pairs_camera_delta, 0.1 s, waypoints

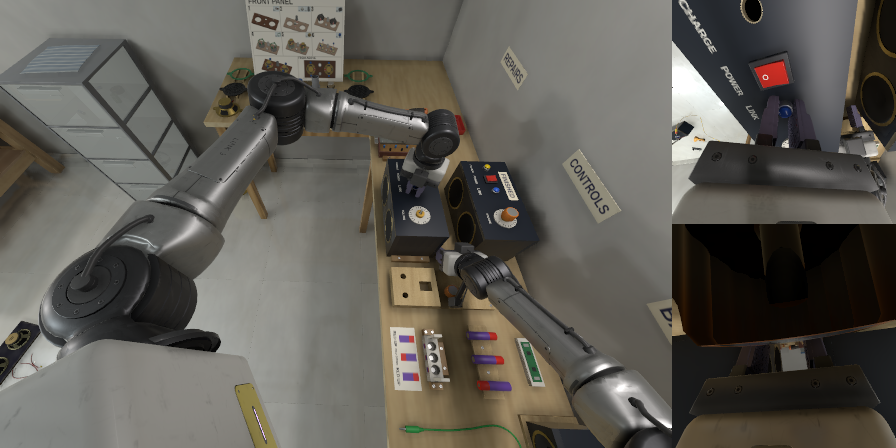R 317 84 682, 0 -16 99, -100 -1 0, 42. L 213 -97 652, 0 51 86, 89 40 -23, 16. Base. Camera 653, 0 -51 -86

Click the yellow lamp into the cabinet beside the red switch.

R: position x=-1 y=+1 z=+0 rotation rx=-0.1 ry=+0.2 rz=+0.3 grip=-40 | L: position x=+0 y=-1 z=-2 grip=-16 | base forward=+0 left=+0 turn_left=+0.0
